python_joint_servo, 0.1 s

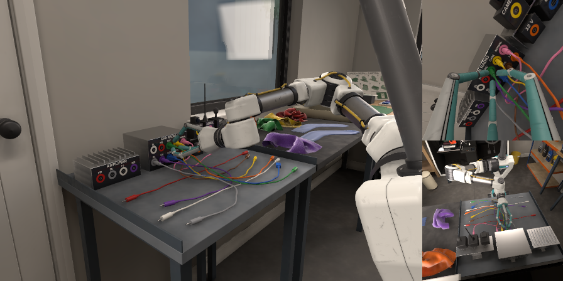R joints 140 41 -108 118 -146 71 93, 809 -114 82, 96 0 -29, -29 0 -96, 21, tips 0 -17 200, 15 9 199, -15 9 199. Torso joints 98. Base. Camera 88 522 357, 64 -72 -26, -75 -66 0
arm.servo_j([2.447, 0.724, -1.885, 2.065, -2.552, 1.233, 1.622])
arm.gripper.move(0.021)
arm.move_thumb(0.000, -0.017, 0.200)
arm.move_index(0.015, 0.009, 0.199)
arm.move_middle(-0.015, 0.009, 0.199)
torso.move(0.098)
base.move(0.000, 0.000, 0.000)

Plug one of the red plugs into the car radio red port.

arm.servo_j([2.457, 0.726, -1.880, 2.072, -2.537, 1.248, 1.620])
arm.move_thumb(0.000, -0.017, 0.199)
